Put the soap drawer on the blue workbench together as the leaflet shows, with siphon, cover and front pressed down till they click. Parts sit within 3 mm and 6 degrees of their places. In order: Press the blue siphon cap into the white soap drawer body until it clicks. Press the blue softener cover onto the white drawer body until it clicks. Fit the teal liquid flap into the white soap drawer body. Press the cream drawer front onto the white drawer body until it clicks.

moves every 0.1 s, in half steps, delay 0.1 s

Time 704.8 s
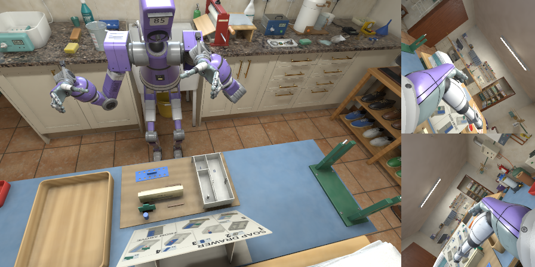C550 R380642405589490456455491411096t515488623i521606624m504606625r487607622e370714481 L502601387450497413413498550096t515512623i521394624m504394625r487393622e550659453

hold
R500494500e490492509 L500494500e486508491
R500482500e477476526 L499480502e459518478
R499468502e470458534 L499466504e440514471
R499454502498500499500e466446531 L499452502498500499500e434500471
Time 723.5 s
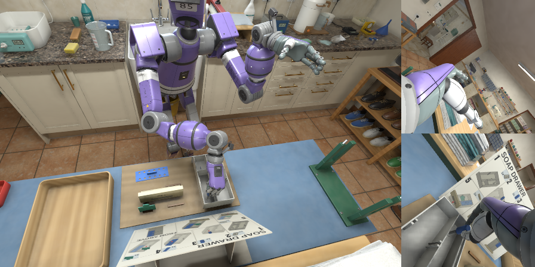C550 R521695336472595486530495405005t516532624i516559625m507545563r490543555e460664397 L577576388481497402402498519096t515512623i521394624m504394625r487393622e568652445

R500508500
R500508500
R500510500
R500510500
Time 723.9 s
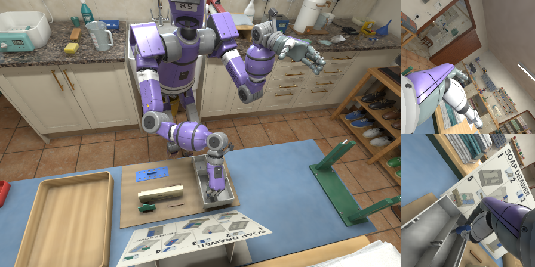C550 R521696336471595488530497405005t516532624i516559625m507545563r490543555e460664397 L577576388481497402402498519096t515512623i521394624m504394625r487393622e568652445

R500510500
R500508500
hold
hold
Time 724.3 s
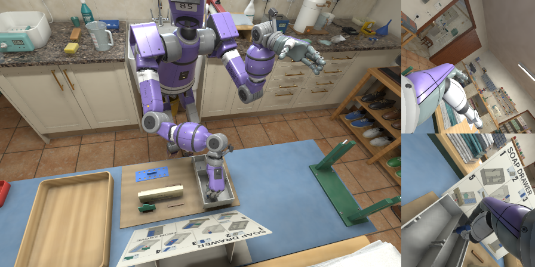C550 R521698336471595488530497405004t516532624i516559625m507545563r490543555e460665398 L577576388481497402402498519096t515512623i521394624m504394625r487393622e568652445

R500502500
R500516500
R500528500
R500528500
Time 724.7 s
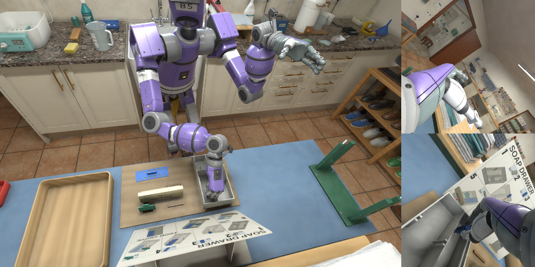C550 R521701336471595488530497405004t516532624i516559625m507545563r490543555e460665398 L577576388481497402402498519096t515512623i521394624m504394625r487393622e568652445

R500524500
R500522502
R500518502
R500516502502498500500
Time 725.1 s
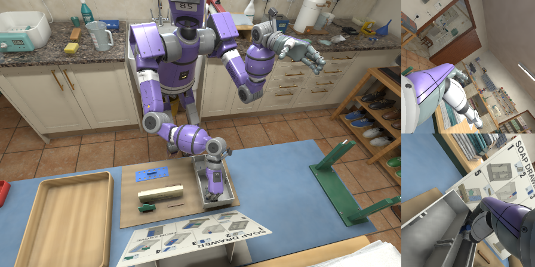C550 R521705336471595488530497405004t516532624i516559625m507545563r490543555e460667399 L577576389481497402402498519096t515512623i521394624m504394625r487393622e568652445

hold
hold
R500508500t502508498i501492498
R500502500t500501500i500499500
R500502502t500499500i500501500
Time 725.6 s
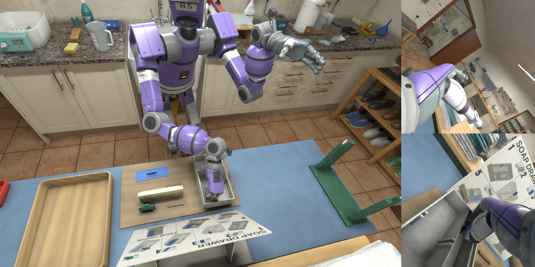C550 R521705335472595488531497405004t515532624i516560625m507545563r490543555e460667400 L577576389481497402402498519096t515512623i521394624m504394625r487393622e568652445

R498498500500502500500t500498500i500501500
R496480500498506496500t500498500i500502500
R494458502496512492500t500497500i500502500
R488434506494520488500t500492500i500510500m500499504r500498504e490490488
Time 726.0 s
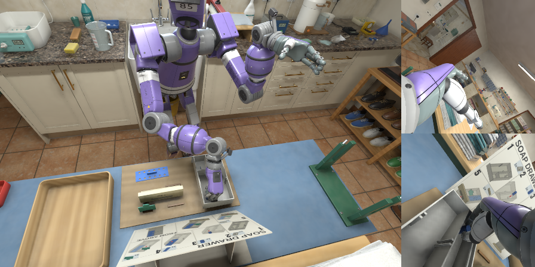C550 R521704336472595489529497404008t515530624i516562626m507545563r490543555e460667399 L577576388481497402402498519096t515512623i521394624m504394625r487393622e568652445

R476426511491530484500t500487500i499515500r500497506
R451450520489540478500t500484500i499517500m500499508r500498508
R427484531485548473500m500499507
R413506535485550473500m499500506r500500504
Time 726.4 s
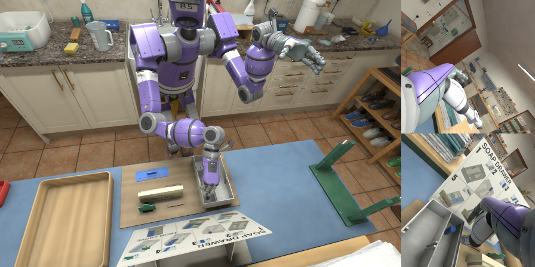C550 R515690338482598487507488401026t515518624i515576626m507543567r490540561e456667399 L577576388481497402402498519096t515512623i521394624m504394625r487393622e568652445

R413512537485550473500m499501504r500500503
R413516539485552473500
R411518539485552473500m500500501
R409518539485552473500e444534550
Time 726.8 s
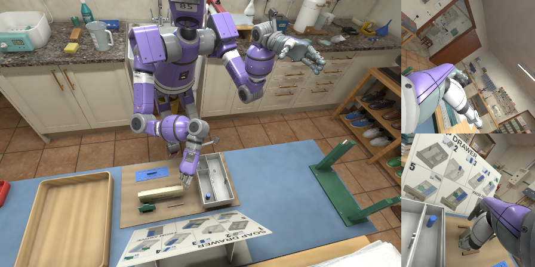C550 R497692346498598479467480408036t515512624i515582626m506544574r490540566e442678408 L577576388481497402402498519096t515512623i521394624m504394625r487393622e568652445

R413516539485550475500e446530552
R413516539485550475500e452528558
R413516539485552473500e467534573
R415516539485552473500e489544594
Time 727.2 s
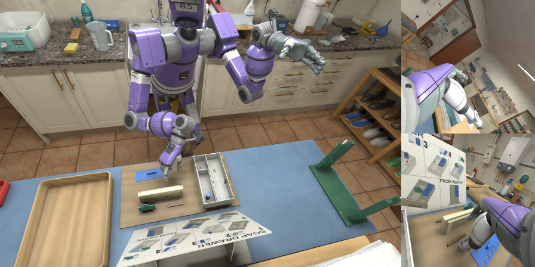C550 R479695354508594467432481429036t515511624i515582626m506543574r490540566e430685420 L577576388481497402402498519096t515512623i521394624m504394625r487393622e568652445

R417518539485550473500e510546608
R423518537485546477500e522538605
R433518532487542480500e519526587
R457524520491532486500
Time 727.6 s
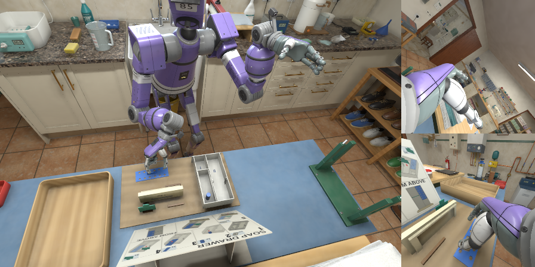C550 R462698361513587453409492460036t515511624i515582626m506543574r490541566e431693441 L577576388481497402402498519096t515512623i521394624m504394625r487393622e568652445

R482530509494520492500
R496522502496510496500
hold
hold
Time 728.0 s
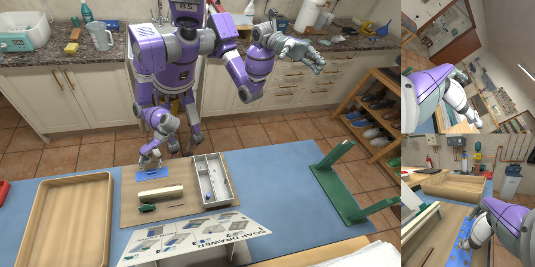C550 R456703364512584447403498476036t515511624i515582626m506543574r490541566e432695449 L577576388481497402402498519096t515512623i521394624m504394625r487393622e568652445

hold
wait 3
R500518500
R500534500
R498536500
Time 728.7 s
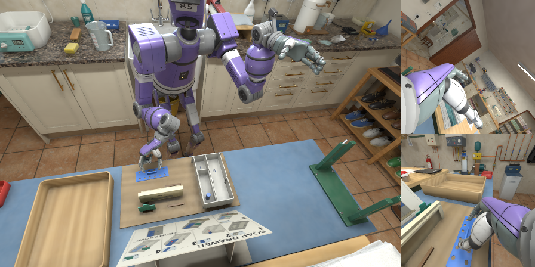C550 R456704364512584446403498476036t515511624i515582626m506543574r490540566e432695450 L577576388481497402402498519096t515512623i521394624m504394625r487393622e568652445

R500528500
R500516500
R500506500
hold
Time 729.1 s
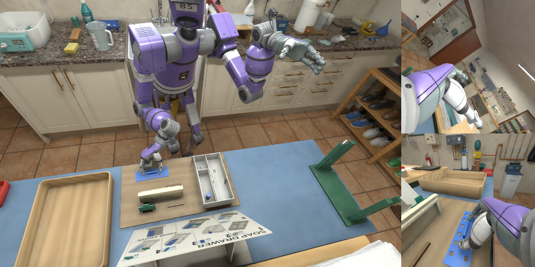C550 R456710364512584446403498476036t515511624i515582626m506543574r490541566e432695452 L577576388481497402402498519096t515512623i521394624m504394625r487393622e568652445

hold
Rt500503500i500497500
Rt500505500i500495500
Rt500505500
Rt500504500i500495500
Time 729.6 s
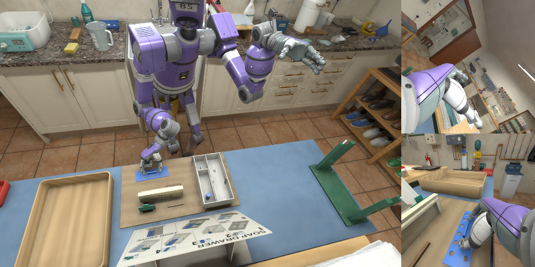C550 R456710363512584447403498476031t515515624i515578626m506543574r490541566e432695452 L577576388481497402402498519096t515512623i521394624m504394625r487393622e568652445

Rt500504500i500494500
Rt500504500i500494500
Rt500504500i500494500
Ri500495499
Rt501510498i502489497m500500498r500500498
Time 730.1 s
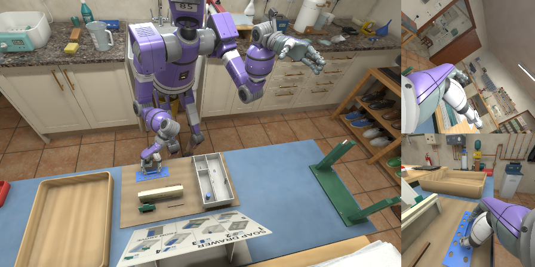C550 R456710363512584447403498476025t515518625i515574626m506543574r490541566e432695452 L577576388481497402402498519096t515512623i521394624m504394625r487393622e568652445

Rt501517497i502483496m500500497r500500497
Rt501518496i502483496m500500497
Rt501518496i502483496m500500497r500500497
Rm500500497r500500497
Rm500500497
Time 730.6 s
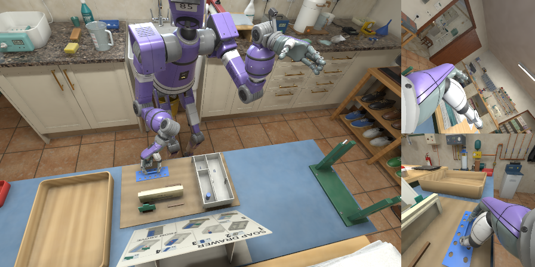C550 R456710363512584447403498476024t515519624i515572625m506543571r490541563e432695452 L577576388481497402402498519096t515512623i521394624m504394625r487393622e568652445

Rm500500497r500500497
R500496500
R502480500502494500500m500500497r500501497
R504458498502488500500e487496482
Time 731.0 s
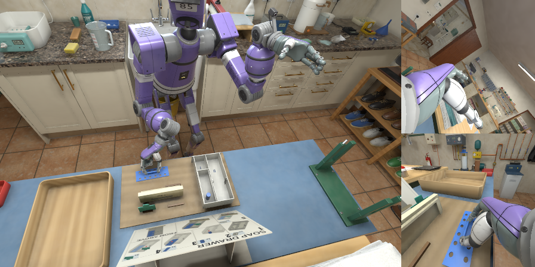C550 R456710364512584447403498475024t515519624i515572625m506543567r490541559e432695452 L577576388481497402402498519096t515512623i521394624m504394625r487393622e568652445

R510434496502478502500e483492469
R524418489502466502500m500501498r500501498e484490455
R551436480504454502500e492490450
R577460473504444504500e500490448
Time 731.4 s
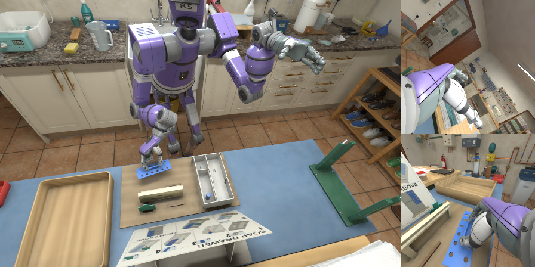C550 R460695362522585452410498456024t515519624i515572625m506544564r490542557e429694446 L577576388481497402402498519096t515512623i521394624m504394625r487393622e568652445

R591474469504442504500e506488448
R595480466504440502500e508484444
R599482464504438502500
R597482464504440502500
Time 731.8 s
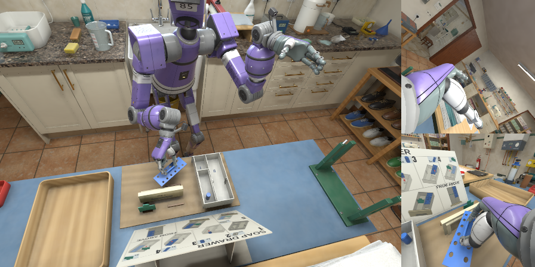C550 R481690356537587468438498422024t515519624i515572625m506544563r490542556e430691434 L577576388482497402402498519096t515512623i521394624m504394625r487393622e568652445

R595482466504440502500
R597482464504438502500
R599482464506438500500
R595486466506442500500
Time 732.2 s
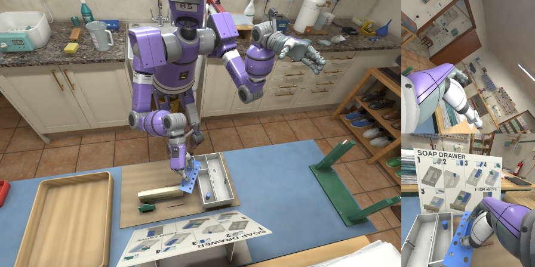C550 R502686349544589490478500402024t515519624i515572625m506544563r490542556e436686420 L577576388482497402402498519096t515512623i521394624m504394625r487393622e568652445

R579508471504446500500
R553532480502456500500
R530542489502468500500
R512538494502482500500
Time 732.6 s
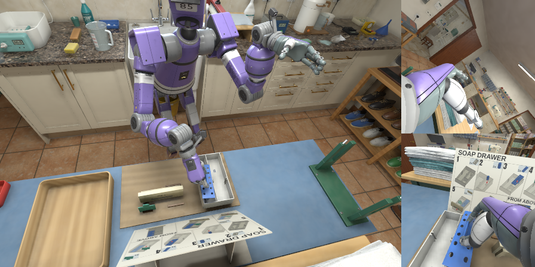C550 R517689345543590509516503401024t515519624i515572625m506544563r490542556e442680410 L577576388482497402402498519096t515512623i521394624m504394625r487393622e568652445

R502524498500492498500
R500510500
Rt502518497m500501499r500501500
hold
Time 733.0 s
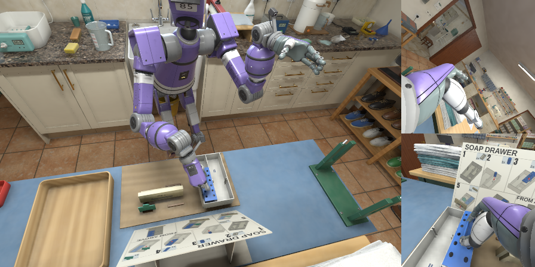C550 R518693345543590512522503402024t515519624i515572625m506544563r490542556e441680410 L577576388481497402402498519096t515512623i521394624m504394625r487393622e568652445

hold
hold
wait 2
R500502500500500502500
R500504500500502506500
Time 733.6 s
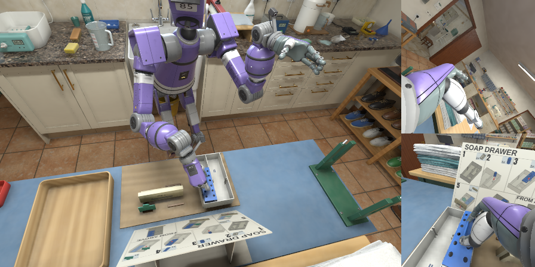C550 R518693345543590512521503402025t515519624i515572625m506545562r490543556e441680410 L577576388481497402402498519096t515512623i521394624m504394625r487393622e568652445

R500506500
R500508500
R502510500
R504508498
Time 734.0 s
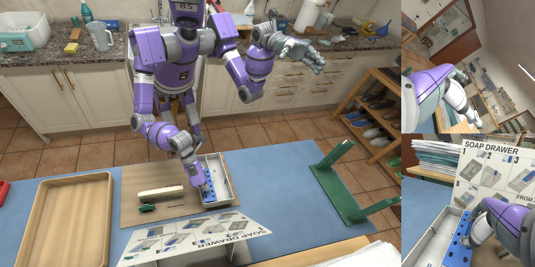C550 R518695345541591512520504402025t515519624i515572625m506545562r490543556e441680410 L577576388481497402402498519096t515512623i521394624m504394625r487393622e568652445

R504508496
R502508496498500494500
R498508500498500488500
R494510502499500484500
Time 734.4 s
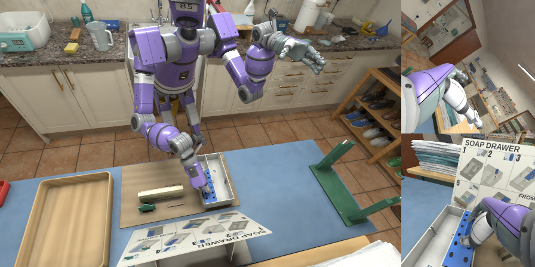C550 R518697344543590511521502402025t515519624i515572625m506545562r490543556e442680411 L577576388481497402402498519096t515512623i521394624m504394625r487393622e568652445

R494508500499500484500
hold
hold
hold
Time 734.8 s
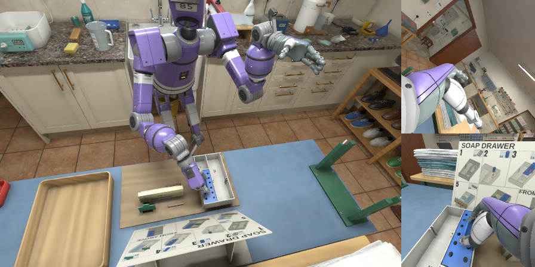C550 R518698344550586511521500402025t515519624i515572625m506545562r490543556e439682414 L577576388481497402402498519096t515512623i521394624m504394625r487393622e568652445

hold
R500508500
R498514502
R498518502500500498500
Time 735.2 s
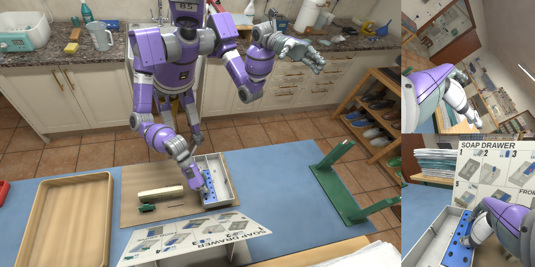C550 R518698344551586511521500402025t515519624i515572625m506545562r490543556e439682414 L577576388481497402402498519096t515512623i521394624m504394625r487393622e568652445

R498522502
R498528502
R498534502
hold
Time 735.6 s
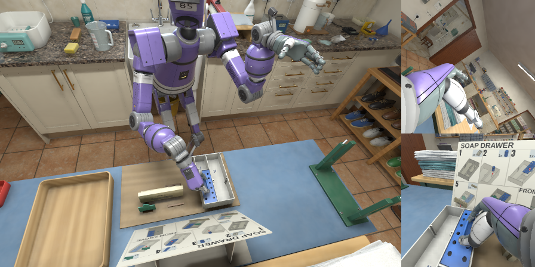C550 R517699344552585510521499402025t518519624i516572625m506545562r490543556e438683415 L577576389481497402402498519096t515512623i521394624m504394625r487393622e568652445

hold
hold
R502518504t499509499i500491499
R502506504t500501500i500500501e496500500
R502502502500502502500t500499500i500501500
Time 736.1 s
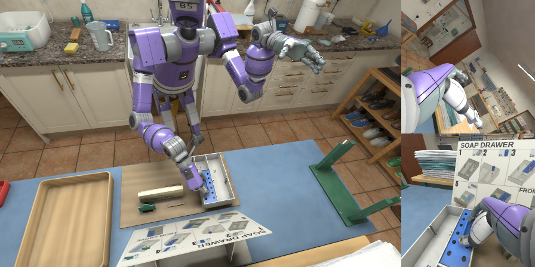C550 R517699344552585511521499402025t518519624i517572625m506545562r490543556e438683415 L577576389481497402402498519096t515512623i521394624m504394625r487393622e568653445

R500498502t500498500i500501500
R500480502494496504500t500498500i500502500
R498456500488488508500t500497500i500502500
R486442495478478513500t499496500i499505500m500499504r500498504
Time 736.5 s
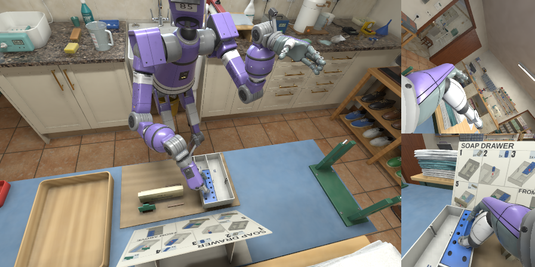C550 R517698344550586510522498402028t518517624i517575626m506545562r490543556e437682414 L577576388481497402402498519096t515512623i521394624m504394625r487393622e568652445

R472444491469470517500t498497500m500498507r500499505
R453468484463464521500m500499508r500499505
R439490478461460523500t498499500m500499507r500499506
R433504478461460525500m500500505
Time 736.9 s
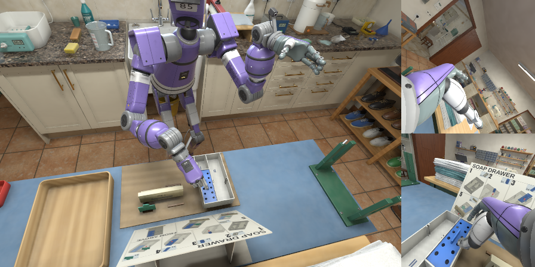C550 R511687342538593499543481412033t517513625i516580626m506543569r490542560e429677409 L577576388481497402402498519096t515512623i521394624m504394625r487393622e568652445

R429506477459460526500t499500500r500499504
R429506477459458524500
R429506479459458524500m500500501
R431506479459460524500
